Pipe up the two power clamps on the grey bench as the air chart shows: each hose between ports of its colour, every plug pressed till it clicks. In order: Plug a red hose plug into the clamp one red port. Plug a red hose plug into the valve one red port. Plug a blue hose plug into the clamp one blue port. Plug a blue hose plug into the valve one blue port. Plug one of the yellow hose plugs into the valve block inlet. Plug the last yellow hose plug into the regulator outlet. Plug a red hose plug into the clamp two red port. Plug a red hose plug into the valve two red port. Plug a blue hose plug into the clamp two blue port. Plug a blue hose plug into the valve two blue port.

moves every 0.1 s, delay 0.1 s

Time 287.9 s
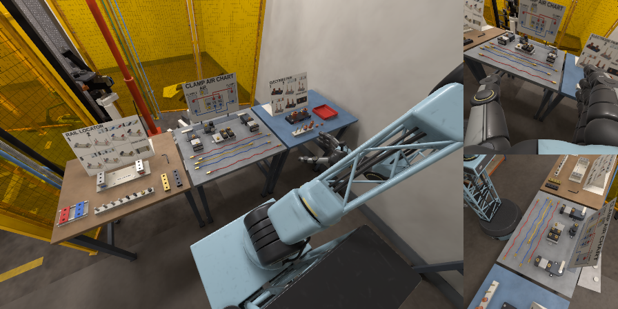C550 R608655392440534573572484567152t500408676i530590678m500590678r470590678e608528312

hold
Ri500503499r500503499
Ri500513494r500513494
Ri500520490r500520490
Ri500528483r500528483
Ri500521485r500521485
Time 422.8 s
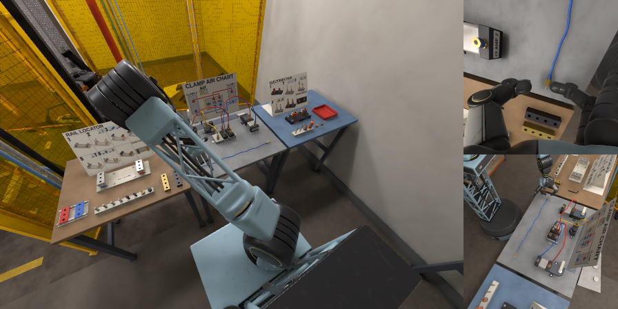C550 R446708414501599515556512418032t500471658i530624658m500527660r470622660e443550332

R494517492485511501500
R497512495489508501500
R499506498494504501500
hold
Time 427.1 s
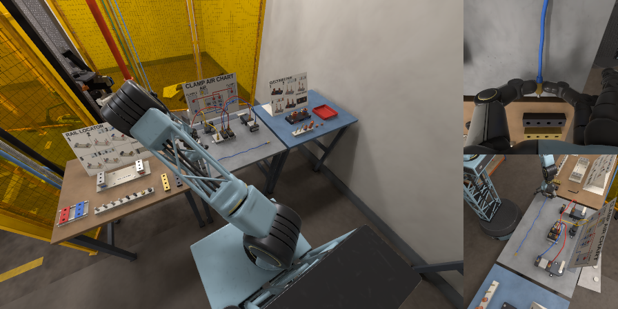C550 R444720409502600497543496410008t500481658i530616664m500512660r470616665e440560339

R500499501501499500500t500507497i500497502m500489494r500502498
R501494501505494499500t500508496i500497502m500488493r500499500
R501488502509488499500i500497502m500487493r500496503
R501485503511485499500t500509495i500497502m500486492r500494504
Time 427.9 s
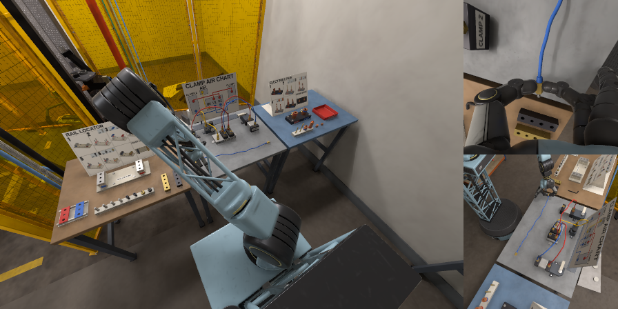C550 R445714413501599517565512425007t500482658i530611668m500512661r470611667e445550334

R499487516513487500500
R499488518514488500500t500511494m500482489r500498502
R500488520514488500500i500498501m500481488r500498501
R498488522514488500500e539489528
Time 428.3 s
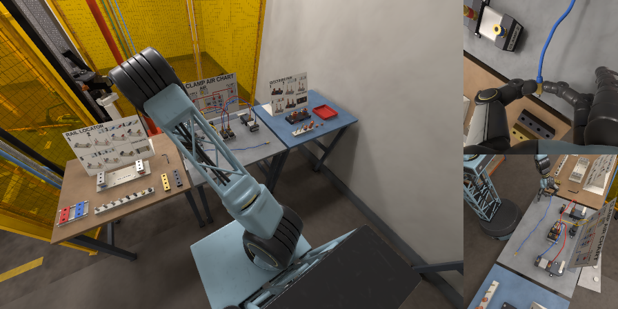C550 R444708420496593536579525444007t500482658i530608670m500512661r470608669e457542341

R497489524515489500500t500512493i500498501m500480487r500497501
R495490524516489500500
R497491525517490500500t500513492i500498501m500478486r500498501
R498492524517490500500
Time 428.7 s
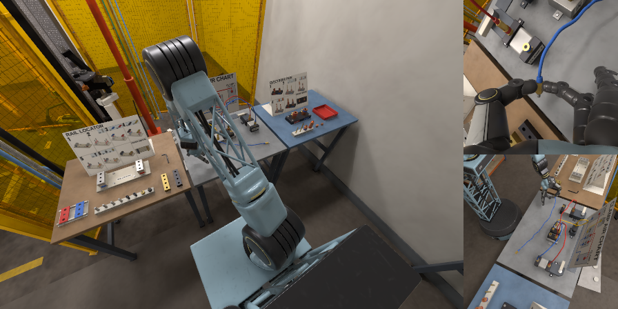C550 R442702432488582556588535468007t500482658i530606671m500512661r470605671e472540353

R497494523517491499500t500514492i500497502m500477485r500498502
R497495521518492498500
R497497519518492498500t500515491i500497502m500476483r500497502
R498498518518492498500
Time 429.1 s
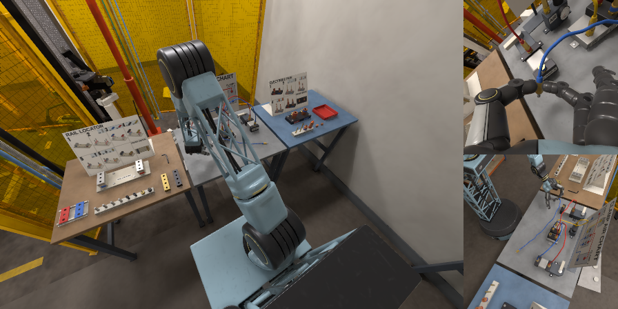C550 R441700441482568571591538486007t500482658i530603672m500512661r470604672e473543358

R500499517518492497500t500516490i500497501m500475482r500498501e484524511
R499500514519492497500m500474481r500498501
R499500512519493497500
R500502510518493496500t500517489i500498501m500473480r500497501
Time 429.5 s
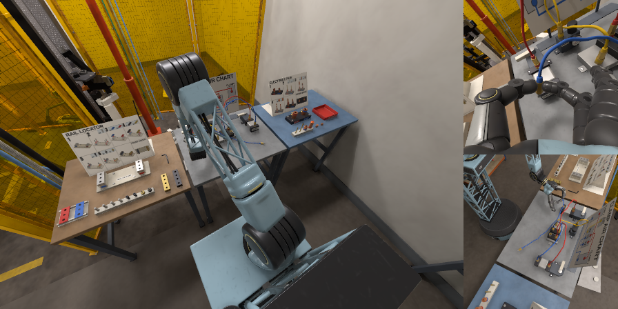C550 R440698449474546585593534510007t500482658i530599674m500512661r470601674e466555364

R501502510518493495500
R501503508518493495500t500518489i500498501m500472479r500497501
R501503506518493495500i500498501m500471478r500498501
R502503504518493495500e479539505
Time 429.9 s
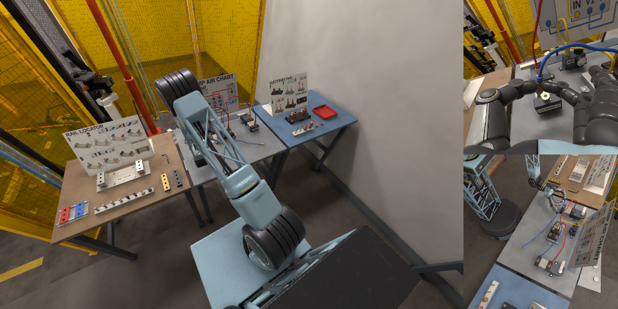C550 R440698453468528591594524525006t500482658i530598675m500512661r470598675e461565367

R502503504518494494500t500518488i500498501r500498501
R501504503518493494500
R503504502517493494500
R503504501512496496500
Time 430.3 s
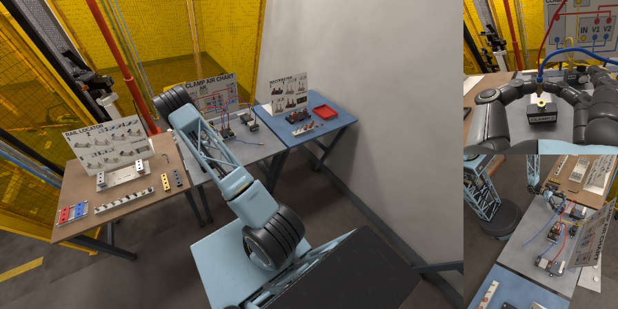C550 R440698455459506591591506541006t500482658i530596676m500512661r470596676e452583369

hold
hold
R501500500501500500500
hold
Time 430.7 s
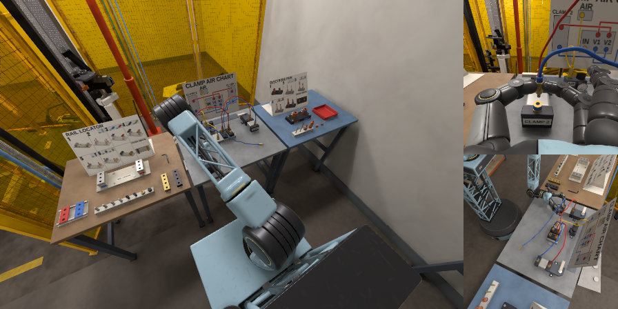C550 R440699455457500590590500543006t500482658i530596676m500512661r470595676e451587370

R500500500
hold
R500501500
R500507501499500500500
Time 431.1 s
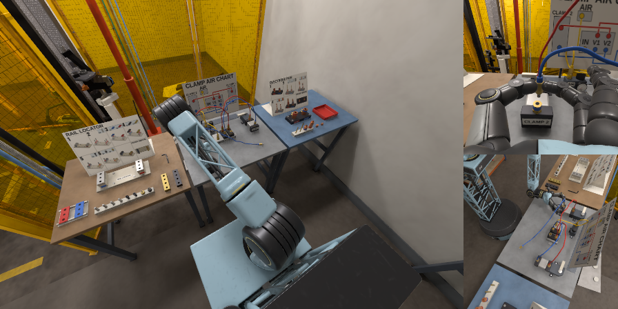C550 R440699455457499590590500543006t500482658i530596676m500512661r470595676e451587370

R500512502
R500512502
R500509500
R500506499
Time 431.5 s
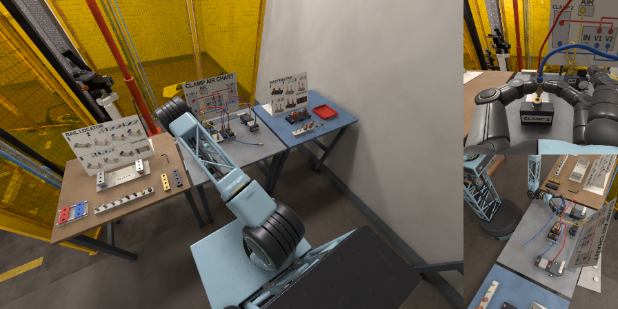C550 R440703455457500590590500543006t500482658i530596676m500512661r470595676e451591371

R500506500
R500507500
R501507500e497507500
R501508501e497507500
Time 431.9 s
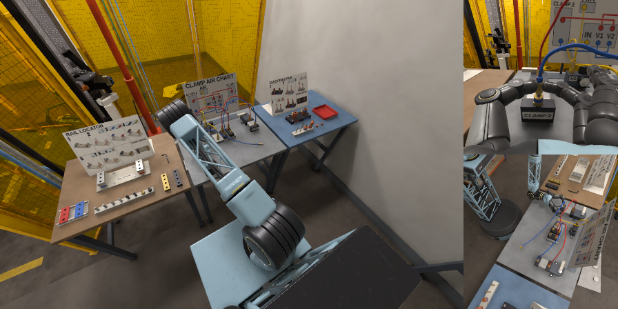C550 R440706455457500590590500543006t500482658i530596676m500512661r470595676e450593372

R501508500e497508500
R501510500499500499500e499508501
R501511500
hold
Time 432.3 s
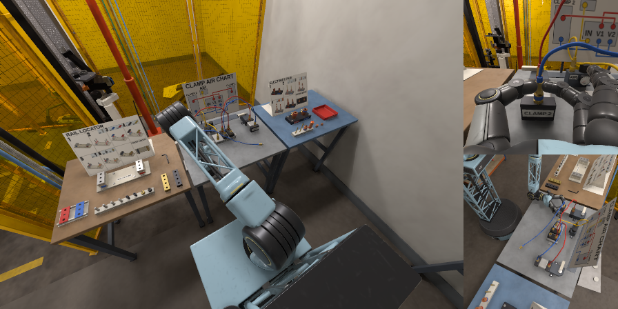C550 R440707455456500590590500544006t500482658i530596676m500512661r470595676e449595372

hold
R501508500
R500508500
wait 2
R500503500
R500499500
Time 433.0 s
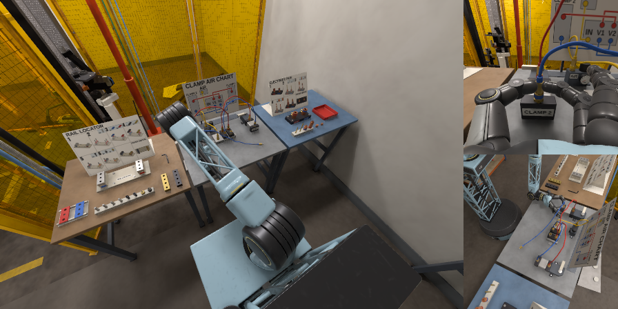C550 R440707455457501590590500543006t500482658i530596676m500512661r470595676e449595372

R500498500
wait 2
R500499501t500510495m500484491
Rt500500501m500499500
Rt500499500m500501500
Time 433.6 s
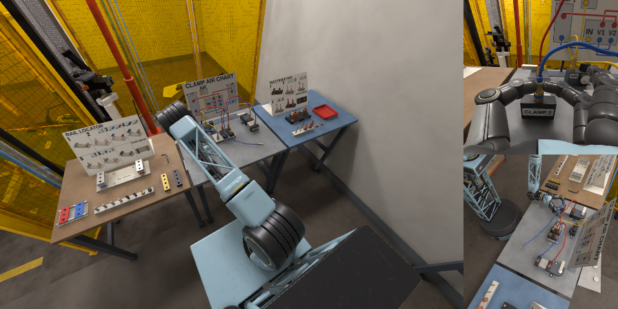C550 R440707455457501590590500543006t500482658i530596676m500512661r470595676e450594372

R500500501
Rt500499500m500501500
Rt500498500m500501500
Rt500494500i500502499m500506500r500502499
R501500499t500490500i500514492m500511499r500515492
